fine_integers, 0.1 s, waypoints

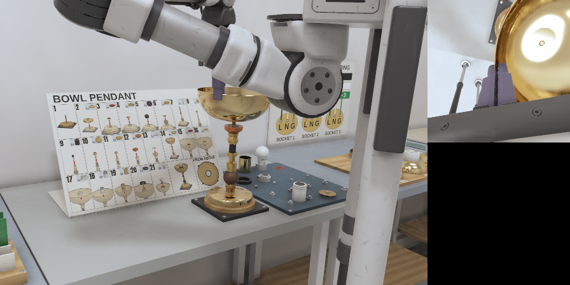R 445 -218 302, -2 -13 -99, -16 -98 13, 2. Base. Camera 179 738 425, 27 -93 -23, -96 -28 4
44478,-21800,30152,29997,-2432,-69,163,0,0,0

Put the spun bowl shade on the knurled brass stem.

44252,-21960,29951,29910,-2433,57,0,1,0,0
